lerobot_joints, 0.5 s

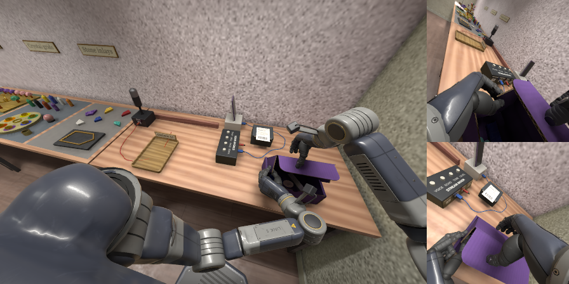R joints 20 74 -60 86 51 -93 34, 556 -57 210, -12 -3 -99, 95 29 -12, 67, tips 15 7 125, 21 88 126, 4 91 125, -12 92 122, -28 93 108. L joints -55 32 4 64 -79 -100 167, 526 6 117, 94 15 -30, 17 -99 2, 0, tips 16 -39 124, 26 -51 126, 6 -52 125, -10 -43 56, -22 -42 51. Torso joints 562. Base. Head 30 44. Camera 105 40 627, 62 36 -70, 50 -87 0
{"right_j1.pos": 20.4, "right_j2.pos": 73.7, "right_j3.pos": -60.3, "right_j4.pos": 85.8, "right_j5.pos": 50.8, "right_j6.pos": -92.5, "right_j7.pos": 34.2, "right_grip.pos": 70, "right_thumb_x.pos": 14.8, "right_thumb_y.pos": 7.5, "right_thumb_z.pos": 125.2, "right_index_x.pos": 20.8, "right_index_y.pos": 88.1, "right_index_z.pos": 126.2, "right_middle_x.pos": 4.0, "right_middle_y.pos": 91.4, "right_middle_z.pos": 125.1, "right_ring_x.pos": -12.2, "right_ring_y.pos": 92.0, "right_ring_z.pos": 121.5, "right_little_x.pos": -28.0, "right_little_y.pos": 93.3, "right_little_z.pos": 107.7, "left_j1.pos": -55.2, "left_j2.pos": 31.6, "left_j3.pos": 4.1, "left_j4.pos": 64.4, "left_j5.pos": -78.6, "left_j6.pos": -100.3, "left_j7.pos": 167.0, "left_grip.pos": 0, "left_thumb_x.pos": 15.9, "left_thumb_y.pos": -39.3, "left_thumb_z.pos": 124.2, "left_index_x.pos": 25.7, "left_index_y.pos": -50.8, "left_index_z.pos": 125.8, "left_middle_x.pos": 5.8, "left_middle_y.pos": -51.8, "left_middle_z.pos": 125.4, "left_ring_x.pos": -9.8, "left_ring_y.pos": -42.9, "left_ring_z.pos": 55.8, "left_little_x.pos": -22.1, "left_little_y.pos": -42.0, "left_little_z.pos": 51.0, "t1.pos": 561.9, "forward.pos": 0.0, "left.pos": 0.0, "turn_left.pos": 0.0, "pan.pos": 30.0, "tilt.pos": 44.2}

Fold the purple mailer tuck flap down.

{"right_j1.pos": 19.7, "right_j2.pos": 72.5, "right_j3.pos": -61.3, "right_j4.pos": 83.6, "right_j5.pos": 50.8, "right_j6.pos": -92.5, "right_j7.pos": 33.2, "right_grip.pos": 38, "right_thumb_x.pos": 15.6, "right_thumb_y.pos": 22.4, "right_thumb_z.pos": 123.8, "right_index_x.pos": 20.7, "right_index_y.pos": 76.7, "right_index_z.pos": 125.4, "right_middle_x.pos": 4.1, "right_middle_y.pos": 80.1, "right_middle_z.pos": 125.4, "right_ring_x.pos": -12.1, "right_ring_y.pos": 83.4, "right_ring_z.pos": 121.5, "right_little_x.pos": -27.9, "right_little_y.pos": 85.2, "right_little_z.pos": 109.3, "left_j1.pos": -55.2, "left_j2.pos": 31.6, "left_j3.pos": 4.0, "left_j4.pos": 64.4, "left_j5.pos": -78.7, "left_j6.pos": -100.2, "left_j7.pos": 166.8, "left_grip.pos": 0, "left_thumb_x.pos": 20.8, "left_thumb_y.pos": -74.5, "left_thumb_z.pos": 105.0, "left_index_x.pos": 17.5, "left_index_y.pos": -31.6, "left_index_z.pos": 116.0, "left_middle_x.pos": 5.2, "left_middle_y.pos": -42.4, "left_middle_z.pos": 120.9, "left_ring_x.pos": -9.9, "left_ring_y.pos": -43.1, "left_ring_z.pos": 55.4, "left_little_x.pos": -21.8, "left_little_y.pos": -42.0, "left_little_z.pos": 51.2, "t1.pos": 561.7, "forward.pos": -0.1, "left.pos": -0.1, "turn_left.pos": 0.0, "pan.pos": 30.0, "tilt.pos": 44.2}
